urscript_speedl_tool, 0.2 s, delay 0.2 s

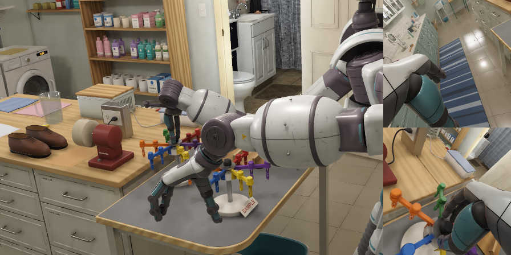R -145 757 1943, -1 100 -2, 6 2 100, 40, tips 21 27 153, 34 88 155, 9 88 154. L -67 617 1066, 0 100 0, 94 0 -33, 119, tips 21 14 152, 30 -130 154, 6 -130 154. Base. Camera 952, -3 35 94, 100 9 0

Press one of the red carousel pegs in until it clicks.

speedl(in_tool([0.002, 0.004, -0.063, 0.00, -0.01, -0.75]), a=5) # right
rq_move(168) # right
set_thumb([0.000, 0.000, 0.000]) # right
set_index([0.000, 0.000, 0.000]) # right
set_middle([0.000, 0.000, 0.000]) # right
speedl(in_tool([0.000, 0.000, 0.000, 0.00, 0.00, 0.00]), a=5) # left
rq_move(0) # left
set_thumb([0.000, 0.000, 0.000]) # left
set_index([0.000, 0.000, 0.000]) # left
set_middle([0.000, 0.000, 0.000]) # left
set_base([0.000, 0.000, 0.00])
